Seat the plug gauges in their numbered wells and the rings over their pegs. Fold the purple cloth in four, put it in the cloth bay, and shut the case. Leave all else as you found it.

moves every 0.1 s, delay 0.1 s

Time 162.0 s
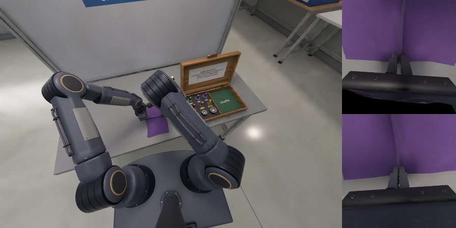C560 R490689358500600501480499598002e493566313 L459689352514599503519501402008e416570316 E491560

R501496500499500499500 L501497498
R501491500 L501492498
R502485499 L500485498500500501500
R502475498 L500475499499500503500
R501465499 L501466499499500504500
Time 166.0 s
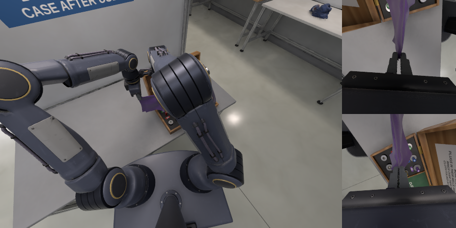C560 R490627358501600499480501598002e504537286 L459628352501600500520499402007e416541286 E491560

B524464445
B520471456
B514480469
B507490484
hold
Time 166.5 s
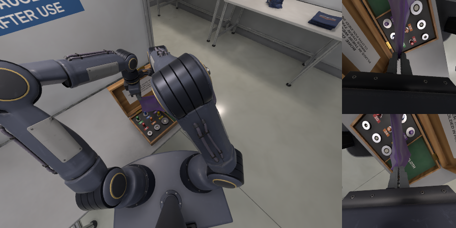C560 R490627357500600499480501598002e506537286 L459628351500600499520499402007e418540289 E491560

hold
hold
hold
hold
hold
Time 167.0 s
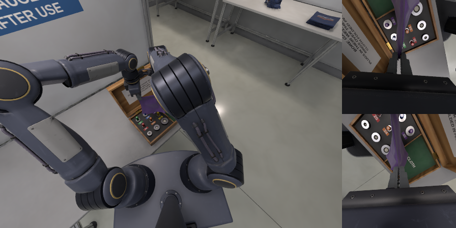C560 R490627358501600499480501598002e507537288 L459628352501600500521499402007e419540290 E491560

hold
hold
hold
hold
hold
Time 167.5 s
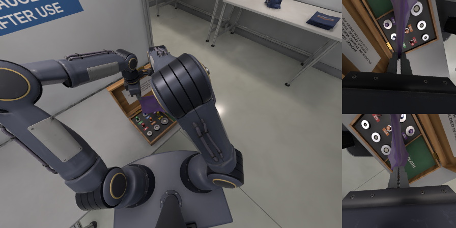C560 R490627358501600499480501598002e507537288 L459628352501600500520500402007e419540290 E491560

hold
hold
hold
hold
hold
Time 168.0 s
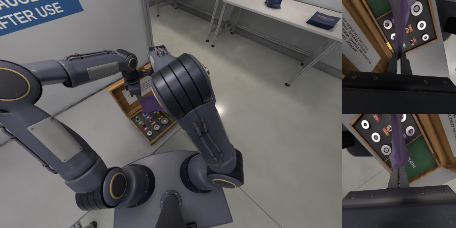C560 R490627358501600499480501598002e507537288 L459628352501600500521500402007e419540290 E491560

hold
hold
hold
hold
hold
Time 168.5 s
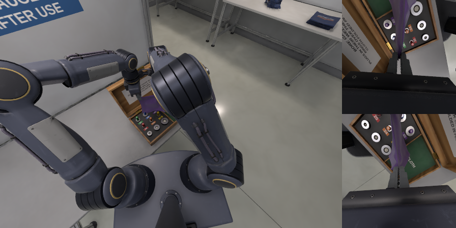C560 R490627358501600499480501598002e507537288 L459628352501600500520500402007e419540290 E491560

R505501508500497500500 L506500504500497500500
R510503518501493501500 L511502510501494500500
R515505528501489501500 L518504516500490501500
R517504534500487500500 L522504520500487501500
R518503537500486500500 L524503522500485501500
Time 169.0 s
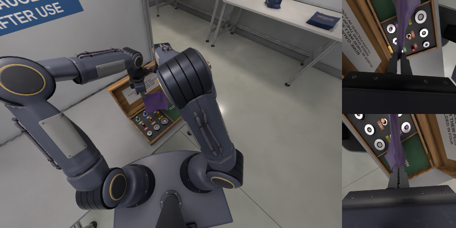C560 R495629369500600500465500594002e510540298 L466629359500600500534500406007e425544298 E491560

R518502538501485500500e508516532 L525501523500485500500
R518502537501485500500e507518531 L525501523501485500500
R517503538501485500500e509520533 L525503523501485500500
R516506538500485500500e510523534 L525507524500485500500
R514511536500486500500e510527534 L523512524500486500500
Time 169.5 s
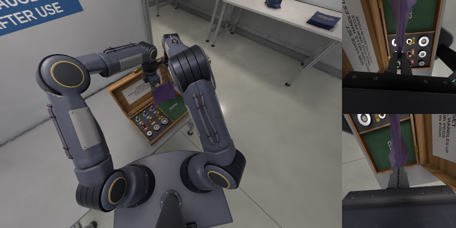C560 R505632391500600500440501580002e515551316 L480632372500600500560500420007e438551309 E491560

R507520529501490501500e506528528 L514520520501490500500
R500527521501494500500 L504527515501494500500
R494529514501497500500 L496529511
R493530509 L493531508
R497531503 L496531503
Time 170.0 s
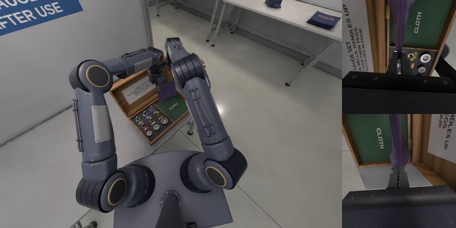C560 R505644402500600500431500573002e516562326 L482644380500600500568500427007e443559316 E491560

R502530496 L501530496
R509527489 L509527489
R515524483 L514524483
R518522481e499495497 L517523481
R517521482 L517522481
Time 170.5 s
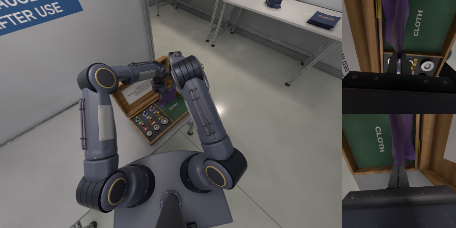C560 R510661396500600500431499573002e515564327 L487661375500600500568500427007e446565319 E491560

R517522481 L517522481
R517522481 L517521481
R518521480 L517522480
R518520480 L518521480
R519520480 L518520479
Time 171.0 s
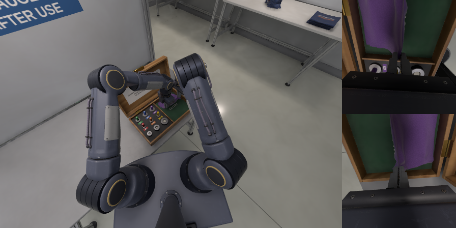C560 R518672387500600500431500573002e517562327 L496672366500600500568500427007e451566320 E491560

R518519480 L518519479
R519519480 L518519479
R519519480e506503505 L518519480e514509503
R515515483 L515515483
R511511487 L511511486
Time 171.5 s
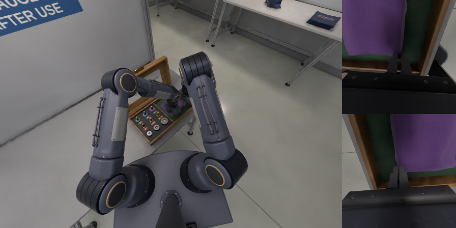C560 R529684376500600500431500573002e522562329 L506684354500600500568500427007e461571322 E491560

R506506493 L506506492
R502502497
hold
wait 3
R500499499500500500520 L499499499500500500515
hold
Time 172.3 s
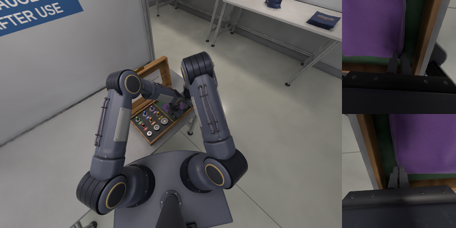C560 R531686374500600500432500573002e523562330 L508686353500600500568500427007e462571322 E491560

hold
hold
hold
hold
R499495499 L500495499
R499487499 L500488499
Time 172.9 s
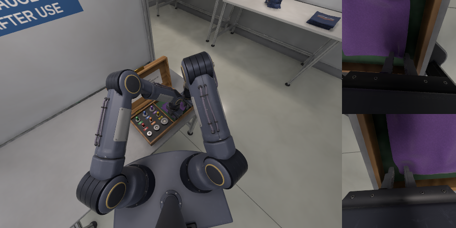C560 R531686374500600500432500573022e523562330 L508686353500600500568500427022e462571321 E491560

R499477499500500499500 L499477499500499500500
R500468499 L499468499
R499462499 L500462499500500500500
R500460499e500480482 L499460498
R497460501e498482482 L492460496
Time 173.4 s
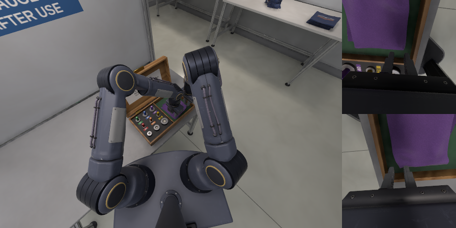C560 R530670374500600500432500573022e524551321 L508670353500600500569500427022e458560316 E491560

R494461503e499485484 L482461492
R492467505500500500508e499489488 L475467489500500500508
R492477505e498495494 L475477488
R492483505 L475483488
R492486505 L475486488
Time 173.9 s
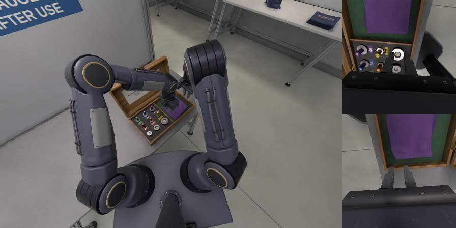C560 R527653377500600500432500573026e523545315 L497653348500600500569500427030e446548307 E491560

R493486505 L475486488
R493487505 L476487489
R493488504 L477488489
R493488504 L477488489
R493487505 L477488489
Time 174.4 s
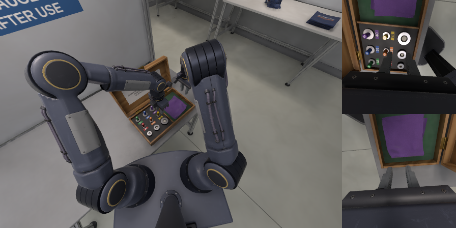C560 R523646380500600500432500573030e522545314 L483646342500600500569500427030e436541298 E491560

R494489504 L478489490
R495492503 L484492492
R498496500 L494496496
hold
hold
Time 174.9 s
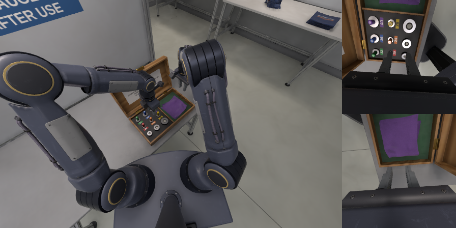C560 R521642382500600500432500573030e522544314 L476642339500600500569500427030e431538293 E491560

L500500499
R502499497500502500500 L499498501500498500500
R505498495500504500500 L499495504500495499500
R510498491500508500500 L498492509501491499500
R515498486500512500500e500494492 L496490515502487499500
